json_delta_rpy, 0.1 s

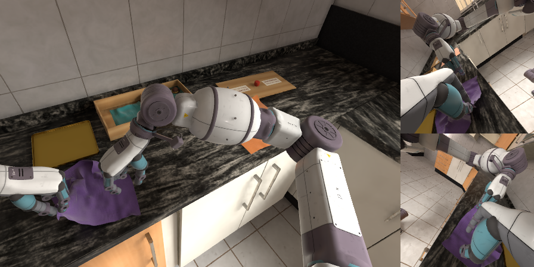R 612 -28 113, 0 0 -100, -6 100 0, 21, tips 21 29 153, 22 87 155, 9 54 92. L 617 146 116, 1 0 -100, -7 100 0, 0, tips 22 -49 153, 24 -69 155, 9 -56 79. Base. Camera 226 -8 662, 61 -38 -70, -47 -88 7

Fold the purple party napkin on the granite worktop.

{"right": {"position": {"x": -4.1, "y": 4.4, "z": -10.3}, "grip": 0.19}, "left": {"position": {"x": -3.2, "y": 5.6, "z": -9.3}}}
